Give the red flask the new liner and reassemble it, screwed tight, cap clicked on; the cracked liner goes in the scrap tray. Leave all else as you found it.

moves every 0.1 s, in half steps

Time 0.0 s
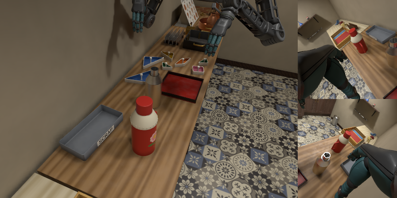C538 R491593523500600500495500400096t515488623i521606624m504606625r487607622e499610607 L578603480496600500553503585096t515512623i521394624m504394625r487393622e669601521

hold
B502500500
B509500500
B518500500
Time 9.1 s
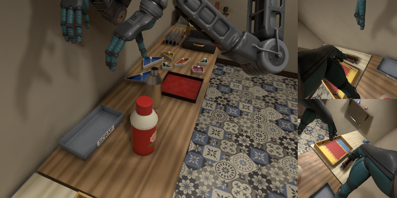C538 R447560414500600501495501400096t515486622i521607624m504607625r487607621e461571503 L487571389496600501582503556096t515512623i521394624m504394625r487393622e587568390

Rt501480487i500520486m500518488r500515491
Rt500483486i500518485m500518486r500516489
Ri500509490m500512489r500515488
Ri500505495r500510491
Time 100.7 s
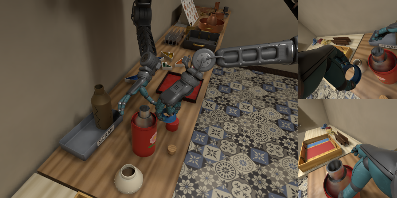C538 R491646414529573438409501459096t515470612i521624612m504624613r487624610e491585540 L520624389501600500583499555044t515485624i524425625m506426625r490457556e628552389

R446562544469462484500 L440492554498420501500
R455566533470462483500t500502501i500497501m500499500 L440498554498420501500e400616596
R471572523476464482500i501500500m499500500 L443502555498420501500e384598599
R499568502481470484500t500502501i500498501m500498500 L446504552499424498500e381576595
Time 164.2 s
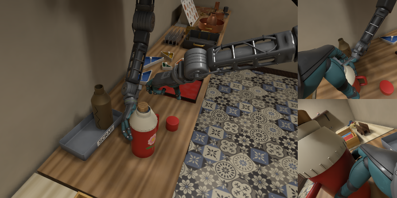C538 R491673411561549437428500431096t515486622i521602625m505600626r488596623e497585515 L521619412509596527594500467096t515509624i524398625m506398625r490459566e615535371

L586546509531430493500
L585566514531432498500
L581582515529434500500e539494522
L571594518526440503500e518512520
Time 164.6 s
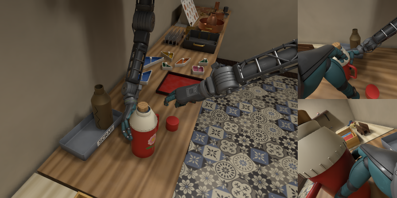C538 R491673411561549437428500431096t515486622i521602625m505600626r488596623e497585515 L538633415493587548599500515096t515509624i524398625m506398625r490459566e629531376

L560602521522446506500e501538518
L545608529519454507500e488564524
L534610532516460506500e479578529
L516612537512468505500
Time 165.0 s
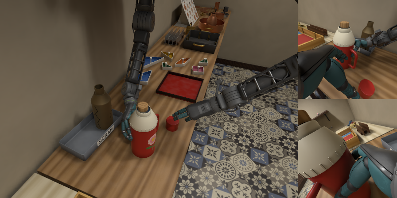C538 R491673411561549437428500431096t515486622i521602625m505600626r488596623e497585515 L546655422472579554589499546096t515509624i524398625m506398625r490459566e627542381

L504608543508476506500
L491596544505484505500
L485584542502490501500
L482564534500494500500
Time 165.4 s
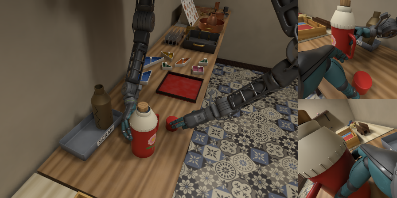C538 R491673411561549437428500431096t515486622i521602625m505600626r488596623e497585515 L545673430465576554584500555096t515509624i524398625m506398625r490459566e618560390

L483544528
L491524513
hold
Rt499547501m500479499r500495500
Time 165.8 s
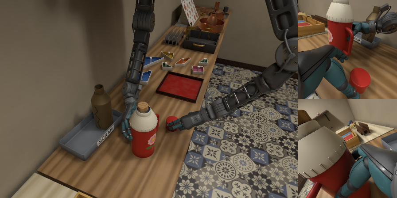C538 R491673411561549437428500431096t515486622i521602625m505600626r488596623e497585515 L543679434464577553583500556096t515509624i524398625m506398625r490459566e615566394

hold
L499502502t500495500i500505500m500505500
L494514514t500492502i500504501m500504501r500500499
Rr500494501 L487530527t500496500i500503500m500504500r500501500
L480540533t500492501i500503500m500504500r500500499
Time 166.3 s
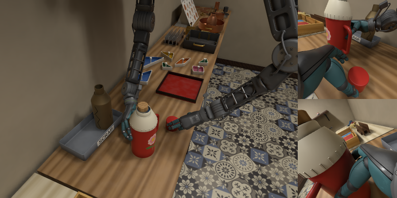C538 R491673411561549437428500431096t515486622i521602625m505600626r488596622e497585515 L541682436464577553583500556086t515503625i523402626m506402626r490460566e613568397

L478544533t500501500i500501500m500501500r500500501e458536535
L481540528t500502500e459530532
L483532521e468524528
L493518510
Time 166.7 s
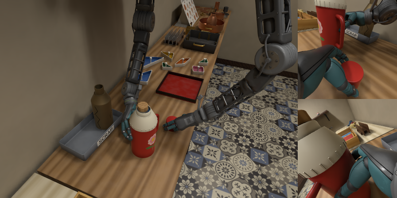C538 R491673411561549437428500431096t515486622i521602625m505600626r488596623e497584514 L537690442464576553583500556085t515503625i523403626m506403626r490460567e605575404

hold
hold
hold
Lt500497500i500504500m500504500
hold
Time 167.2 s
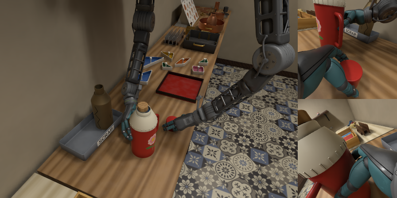C538 R491673411561549437428500431096t515486622i521602625m505600626r488596623e497585515 L537691443464577553583500556084t515503625i523404626m506404626r490460567e604575404

Lt500497500m500504500
Lt500497500i500503500m500505500
Li500503500
Lt500497500i500503500m500505500
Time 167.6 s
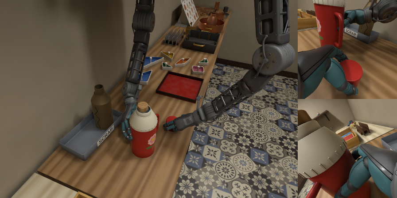C538 R491673411561549437428500431096t515486622i521602625m505600626r488596623e497585515 L537691443464577553583500556074t515498625i523409626m506410626r490460567e604575404

Li500503500m500505500
Lt500498500i500503500m500505500
Lt500498500i500503500m500505500
Lt500498500i500503500m500505500
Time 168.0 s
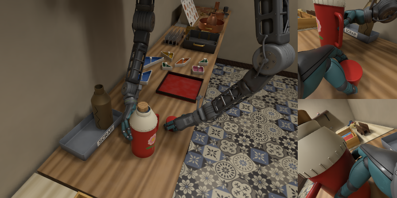C538 R491673411561549437428500431096t515486622i521602625m505600626r488596623e497585515 L537691443464577553583500556067t515496625i523412626m506416626r490460567e604575404

Lt500498500i500503500m501505500
Lt500502500i500503500m501500500
Li500504500
hold
Lt500502500i500504500
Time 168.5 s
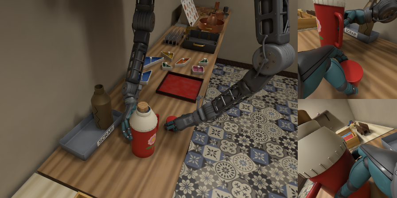C538 R491673411561549437428500431096t515486622i521602625m505600626r488596623e497585515 L537691443464577553583500556066t515498625i523417626m507417626r490460567e604575404

Li500504500
Rt500547501r500495500 Li500504500
Lt500493500m499504499r500500499
Lt501474499i499511498m499513497r500500497
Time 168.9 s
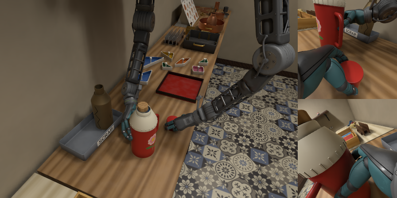C538 R491673411561549437428500431096t515486622i521602625m505600626r488596622e497585515 L537691443464577553583500556065t515499625i523420626m507418625r490460566e604575404

Lt502457494i499519496m499520494
Rr500494501 L500498500t503455492i498523495m500520494r500500497
L501490502t504453490i498525494m500522494r500500497
L501480502r500500497
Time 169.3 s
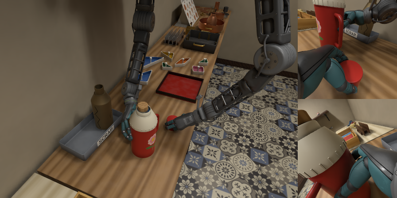C538 R491673411561549437428500431096t515486622i521602625m505600626r488596623e497585515 L537689443464577553583500556060t515495625i524421625m506421624r490460562e605575404

L500472500r500500497
L499470498r500500497
L500480500
Lr500499497
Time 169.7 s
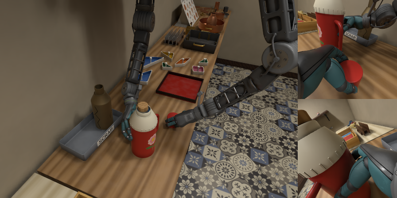C538 R491673411561549437428500431096t515486622i521602625m505600626r488596623e497585515 L537684443464577553583500556059t515495625i524421625m506421625r490459559e609572401

hold
hold
L500474500r500499499
L500446500500498500500
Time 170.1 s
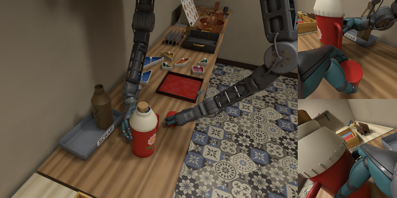C538 R491673411561549437428500431096t515486622i521602625m505600626r488596623e497585515 L537681443464577553583500556059t515495625i524421625m506421625r490458556e611571400

L501418496500496500500e555458472
L495400495500492500500e558450469
L488388487500488500500e556444470
L481384484502484499500e546446471
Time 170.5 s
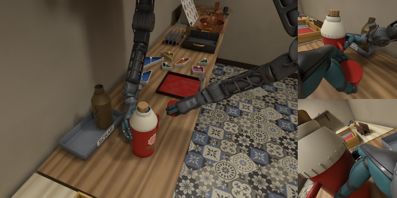C538 R491673411561549437428500431096t515486622i521602625m505600626r488596623e497585515 L535660440461577550579500562059t515495625i524421625m506421625r490458556e623561395

L475386476502478499500e533450470
L470390473500472500500
L461396465500466500500
L453402459500460500500
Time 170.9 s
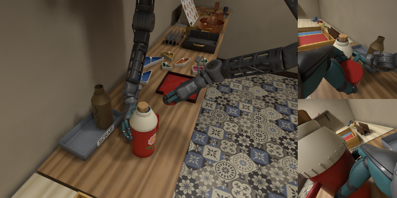C538 R491673411561549437428500431096t515486622i521602625m505600626r488596623e497585515 L527637433451577541563499577059t515495625i524421625m506421625r490458556e628552389

L447410450500454500500
L441420446499448498500
L433432440499442498500
L428442437498438499500
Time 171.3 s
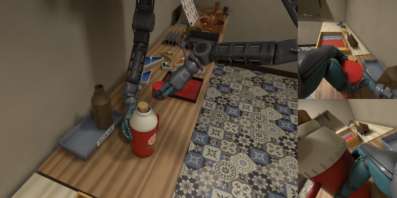C538 R491673411561549437428500431096t515486622i521602625m505600626r488596623e497585515 L514621420441578519529499596059t515495625i524421625m506421625r490458556e625555389

L428460437498438499500
L432480442498442499500e422568532
L445504453498456499500
L462522467498470499500
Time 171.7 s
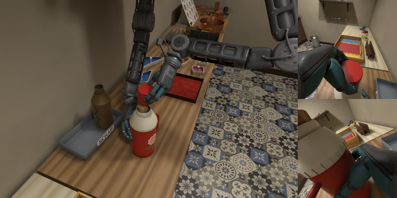C538 R491673411561549437428500431096t515486622i521602625m505600626r488596623e497584515 L502619408439579496493500600059t515495625i524421625m506421625r490458556e610568395

L483536484499484498500
L492538494
L499526498
L500510500
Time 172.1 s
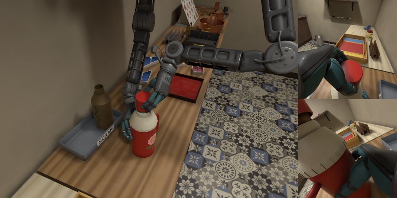C538 R491673411561549437428500431096t515486622i521602625m505600626r488596623e497585515 L500625407440580493488500599059t515495625i524421625m506421625r490458556e607571399

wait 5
L500502500
L500508500
L499512498
L498512499
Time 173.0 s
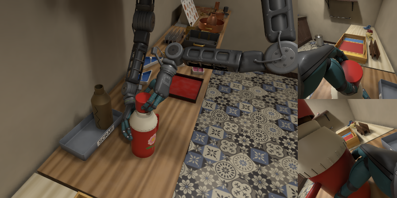C538 R491673411561549437428500431096t515486622i521602625m505600626r488596623e497585515 L500627406440580493489500599059t515495625i524421625m506421625r490458556e607572399

L498510499
L500510500
L502512499
L500512500
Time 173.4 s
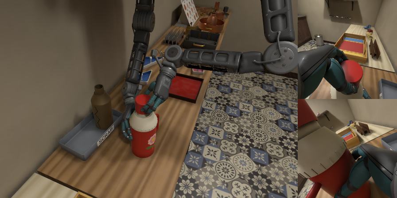C538 R491673411561549437428500431096t515486622i521602625m505600626r488596623e497584515 L500629406440580493489500599059t515495625i524421625m506421625r490458556e606572399

L500512500
L500512500
L500512500
L500512500
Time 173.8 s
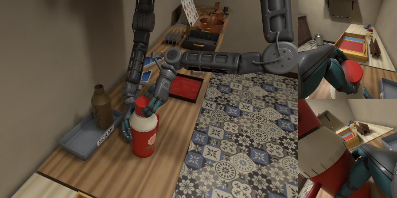C538 R491673411561549437428500431096t515486622i521602625m505600626r488596623e497585515 L500631406440580493489500599059t515495625i524421625m506421625r490458556e606572400

L500512500
L500512500
L501516502
L501520502
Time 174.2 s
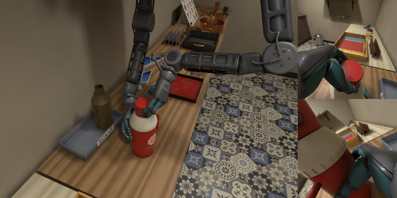C538 R490673411561549437428500431096t515486622i521602625m505600626r488596623e497584515 L500632406440579493489500599059t517495625i524421625m507421625r490458556e606573400

L501524502
L501528502
L501530504
L501532504
